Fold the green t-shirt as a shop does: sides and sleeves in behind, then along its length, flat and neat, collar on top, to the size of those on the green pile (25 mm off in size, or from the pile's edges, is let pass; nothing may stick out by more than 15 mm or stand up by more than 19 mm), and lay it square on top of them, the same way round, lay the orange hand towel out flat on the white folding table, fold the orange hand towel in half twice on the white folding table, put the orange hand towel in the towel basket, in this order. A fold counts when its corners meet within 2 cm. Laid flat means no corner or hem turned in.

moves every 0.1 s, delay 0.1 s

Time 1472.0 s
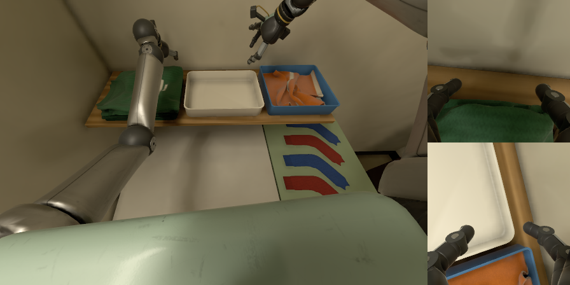C559 R537581404461586533515471594060t500460645i523601631m500538647r477603629e601525314 L440596428493572569600503508092t500556645i523397629m500446647r477398630e443592305 E494559

L498478490500500501500
L497479487499501503500
L496481484499501503500
L494481481499501503500
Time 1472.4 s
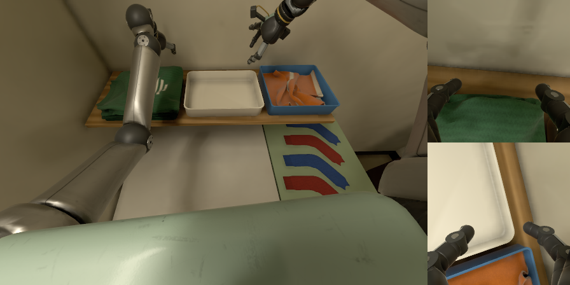C559 R537581404461586533515471594060t500460645i523601631m500538647r477603629e601525314 L439589424491572569600506507092t500556645i523397629m500446647r477397628e441591306 E494559

L493484479499502503500
L493486478499502503500
L493488477499501503500
L493489477500501503500
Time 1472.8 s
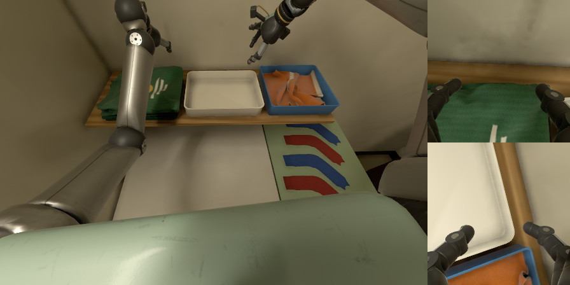C559 R537581404461586533515471594060t500460645i523601631m500538647r477603629e601525314 L437582414489572568599511504092t500556645i523397629m500446647r477397629e435594304 E494559

L492491477500501502500
L493493477499501502500
L495495484
hold
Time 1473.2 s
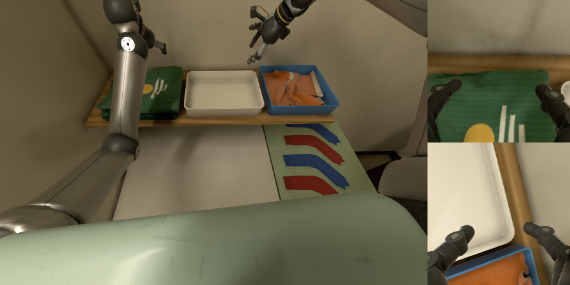C559 R537581404461586533515471594060t500460645i523601631m500538647r477603629e601525315 L435578406488572568599514503092t500556645i523397629m500446647r477397629e430597301 E494559

L499500498
hold
hold
hold
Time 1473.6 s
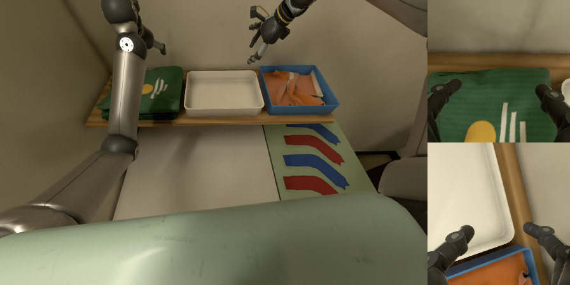C559 R537581404461586533515471594060t500460645i523601631m500538647r477603629e601525314 L434579406488572568599514503092t500556645i523397629m500446647r477397629e430597301 E494559

L498498489t500497500m500503500
L497498480501500501500t500494500m500507500
L496498475502501501500t500491500m500510500
L496497474t500490500m500511500
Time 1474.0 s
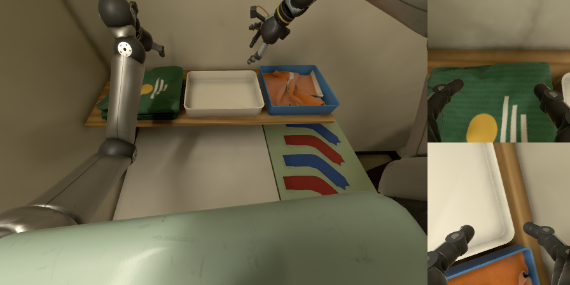C559 R537581404461586533515471594060t500460645i523601631m500538647r477603629e601525314 L434578401487571569599515503085t500553645i523397629m500450646r477397629e427599299 E494559

L496498472501500501500t500492500m500511500e493513488
L496498471501500501500t500494500m500512500e491513487
L496498470501500501500t500494500m500512500
L497498470502500501500t500494500m500510500
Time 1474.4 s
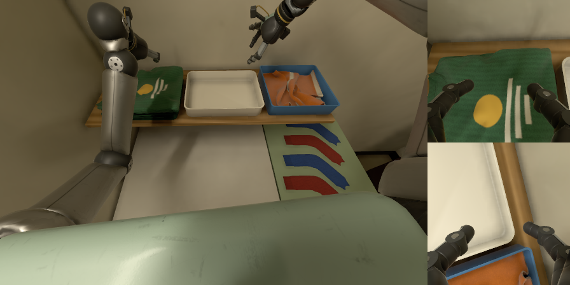C559 R537581404461586533515471594060t500460645i523601631m500538647r477603629e601525315 L433578389487570571599516503063t500544645i523397629m500463647r477397629e423605294 E494559

L497499471t500492500m500505500
L497498473501501500500t500491500m500504500
L497498476501501501500t500489500
L497499479t500492499i500502502m500514497r500503502
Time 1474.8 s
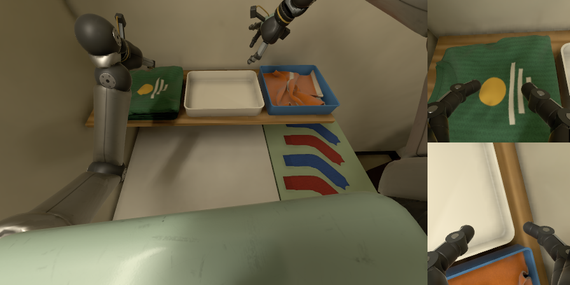C559 R537581404461586533515471594060t500460645i523601631m500538647r477603629e601525315 L432577377487568573599517502048t500536645i523397629m500471647r477397629e417609288 E494559

L498499487t500499499i500500501m500501500r500501501
L499499495500500500500t500498499
Lt500498500
hold
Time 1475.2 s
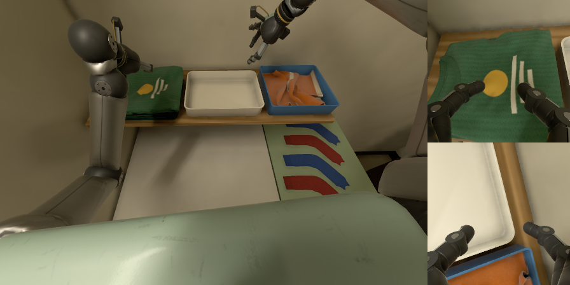C559 R537581404461586533515471594060t500460645i523601631m500538647r477603629e601525315 L431577373486567573598517502040t500532645i523398630m500474646r477398629e415611285 E494559

Li500499499
hold
L500500498
Li500498498
hold
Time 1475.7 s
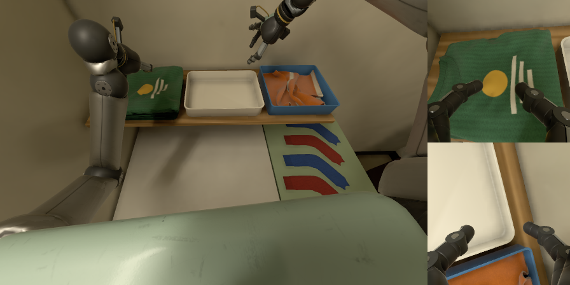C559 R537581404461586533515471594060t500460645i523601631m500538647r477603629e601525315 L431577373486567573598517502039t500529645i523399631m500473647r477398629e415611285 E494559

hold
L500502493501500499500t500504500m500496500
L501505486502500499500t500507500m500493500
L501506483503500499500t500510500m500490500
L501507483503500499500t500512500m500488500
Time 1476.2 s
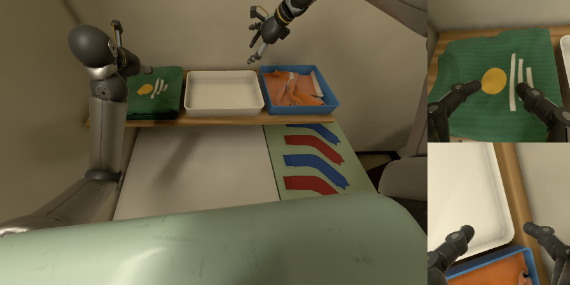C559 R537581404461586533515471594060t500460645i523601631m500538647r477603629e601525314 L432578371487566574599517502044t500532645i523399631m500470647r477398629e414613283 E494559

L501508484503501499500t500513500m500488500
L501509484503501498500t500513500m500488500
L501510483503500498500t500513500m500488500
L501511483503500499500t500511500m500489500
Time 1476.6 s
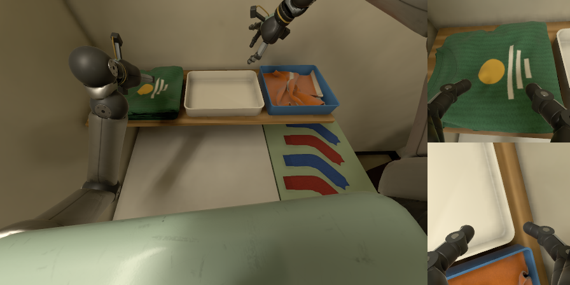C559 R537581404461586533515471594060t500460645i523601631m500538647r477603629e601525315 L432583363489563577599514502074t500546645i523399631m500455647r477398629e412619273 E494559

L501512483503500499500m500493500
L502513483502500498500
L502514483499500497500
L502514483496500497500
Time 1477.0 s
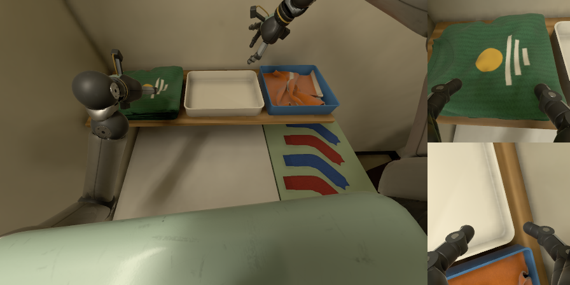C559 R537581404461586533515471594060t500460645i523601631m500538647r477603629e601525315 L433588357491560579599512503090t500555645i523399631m500447647r477398629e410623263 E494559

L502515484495500498500
L502516485495500498500
L502517487495499497500
L501516490496499497500
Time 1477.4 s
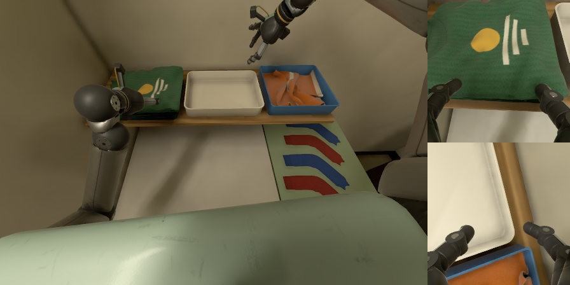C559 R537581404461586533515471594060t500460645i523601631m500538647r477603629e601525315 L434595351493566575600509502091t500555645i523399631m500446647r477398629e410625258 E494559

L500516493497500498500
L500516495
L500516496499500498500
L500516497
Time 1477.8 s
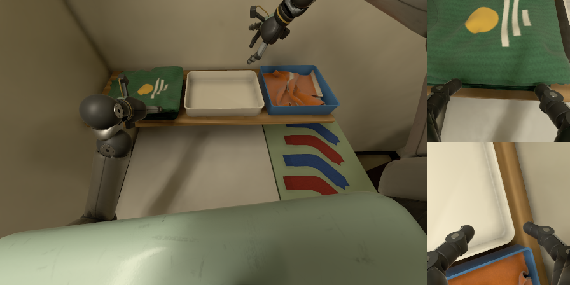C559 R537581404461586533515471594060t500460645i523601631m500538647r477603629e601525315 L435603348495569572600505502091t500555645i523399631m500446647r477398629e413629251 E494559

L500515498500500498500
L499514498
L499508498
L500502499
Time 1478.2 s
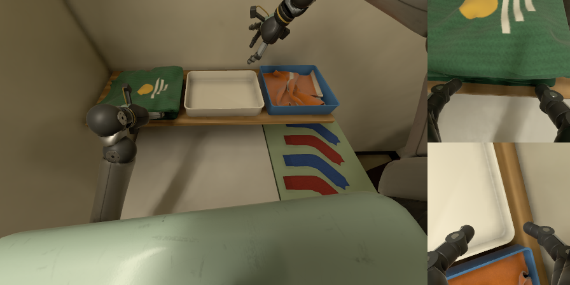C559 R537581404461586533515471594060t500460645i523601631m500538647r477603629e601525315 L435609348497570572600503502091t500555645i523399631m500446647r477398629e416631246 E494559

hold
hold
L499499500
L500499502
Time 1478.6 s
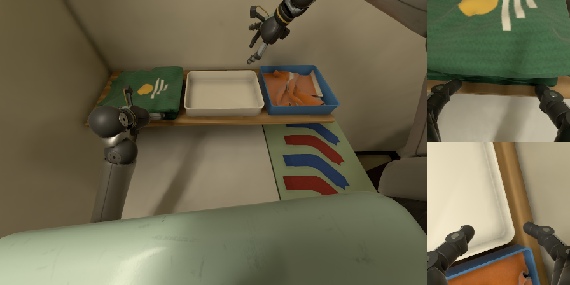C559 R537581404461586533515471594060t500460645i523601631m500538647r477603629e601525315 L435610348496570572600503502091t500555645i523399631m500446647r477398629e416631246 E494559

L500500503
L500500503
L499499502
L499499502
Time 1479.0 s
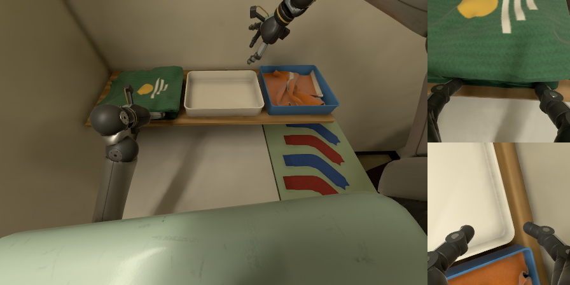C559 R537581404461586533515471594060t500460645i523601631m500538647r477603629e601525315 L435610350496570572600503502091t500555645i523399631m500446647r477398629e417631247 E494559

L499500503
L499500503
L500499503
L500499502501500500500
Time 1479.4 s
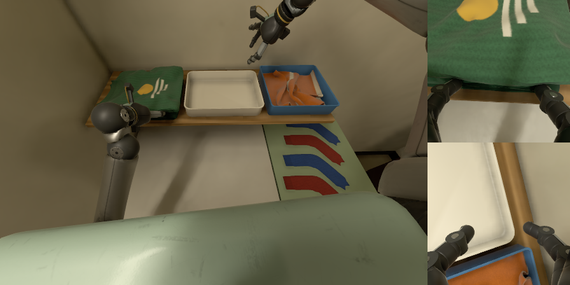C559 R537581404461586533515471594060t500460645i523601631m500538647r477603629e601525315 L434610351496570572600503502091t500555645i523399631m500446647r477398629e418631249 E494559

hold
L499500499
hold
hold
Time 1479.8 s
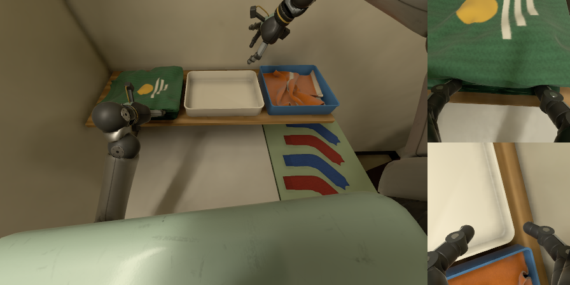C559 R537581404461586533515471594060t500460645i523601631m500538647r477603629e601525315 L434610352496569572600503502091t500555645i523399631m500446647r477398629e419631249 E494559

hold
Lt500501500
hold
L500500500
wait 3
L499496492t500496500i500498498m500503500
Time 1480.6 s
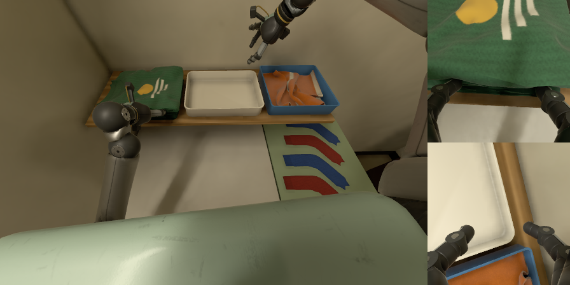C559 R537581404461586533515471594060t500460645i523601631m500538647r477603629e601525315 L434610352496569572600503502092t500556645i523399631m500446647r477398629e419631249 E494559

L499492486t500492500m500507500
L500488489499500500500t500489500m500510500
L500485495499500501500t500490500m500511500
L500481500t500493500m500511500
